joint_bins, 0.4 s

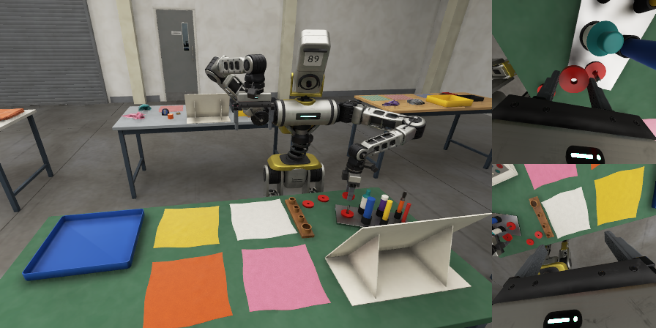R joints -17 137 36 92 -45 97 -153, 389 -299 434, 0 0 -100, 0 -100 0, 110. L joints 88 45 -107 123 79 -76 150, 340 150 86, -1 0 -100, 94 -34 -1, 54. Torso joints 479. Base. Camera 1303 -429 738, -89 10 -44, 11 99 1

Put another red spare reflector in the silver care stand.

128 128 128 128 128 128 128 255 124 108 135 90 137 128 109 101 128 128 128 128
